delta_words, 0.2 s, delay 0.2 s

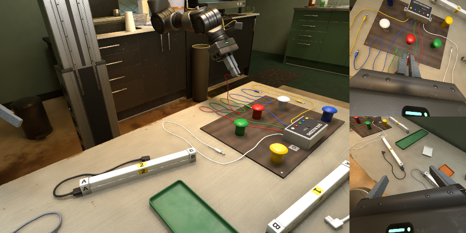R -390 220 367, 82 52 -24, -6 -33 -94, 110. L 210 254 748, 42 80 -43, -71 0 -70, 7. Base. Camera 407, -2 50 87, 100 4 0

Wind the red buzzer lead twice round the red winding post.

R right 0 L right 74 down 72 near 2 tipnear 2 tipright 2 close 7 B500500500
